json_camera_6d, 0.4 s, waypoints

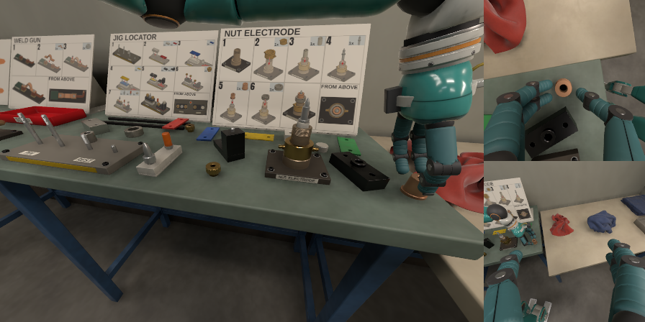R 355 -96 -213, 34 12 93, 91 19 -35, 126, tips 0 -75 146, 12 74 147, -12 74 147. L 264 19 245, 30 88 38, -42 47 -78, 35, tips 0 26 145, 12 -26 146, -12 -26 146. Base. Head 37 31. Camera 181, 0 -85 -52
{"right": {"position": [0.355, -0.096, -0.213], "rotation": [0.223, -0.974, 0.041, 0.915, 0.194, -0.355], "gripper": 0.126, "thumb": [0.000, -0.075, 0.146], "index": [0.012, 0.074, 0.147], "middle": [-0.012, 0.074, 0.147]}, "left": {"position": [0.264, 0.019, 0.245], "rotation": [0.859, -0.073, -0.507, -0.418, 0.473, -0.776], "gripper": 0.035, "thumb": [0.000, 0.026, 0.145], "index": [0.012, -0.026, 0.146], "middle": [-0.012, -0.026, 0.146]}, "base": [0.000, 0.000, 0.000], "head": [0.650, 0.550]}

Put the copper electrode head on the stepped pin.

{"right": {"position": [0.354, -0.096, -0.214], "rotation": [0.222, -0.974, 0.041, 0.915, 0.194, -0.355], "gripper": 0.126, "thumb": [0.000, -0.075, 0.146], "index": [0.012, 0.074, 0.147], "middle": [-0.012, 0.074, 0.147]}, "left": {"position": [0.268, 0.031, 0.249], "rotation": [0.858, -0.074, -0.508, -0.417, 0.475, -0.775], "gripper": 0.035, "thumb": [0.000, 0.027, 0.145], "index": [0.012, -0.026, 0.146], "middle": [-0.012, -0.025, 0.146]}, "base": [0.000, 0.000, 0.000], "head": [0.647, 0.548]}
